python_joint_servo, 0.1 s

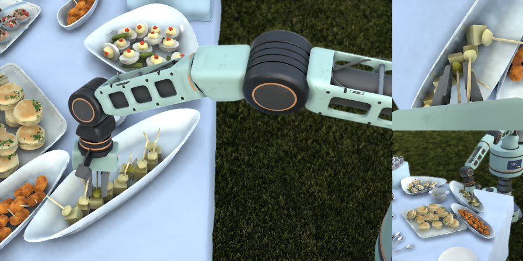R joints 47 78 -12 45 28 61 64, 534 -543 795, 16 15 -97, 79 -61 4, 19. Torso joints 171. Camera 913 254 1866, -44 -55 -71, -79 61 2
arm.servo_j([0.817, 1.361, -0.201, 0.781, 0.486, 1.068, 1.115])
arm.gripper.move(0.019)
torso.move(0.171)

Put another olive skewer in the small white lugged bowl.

arm.servo_j([0.817, 1.361, -0.202, 0.782, 0.485, 1.069, 1.115])
arm.gripper.move(0.018)
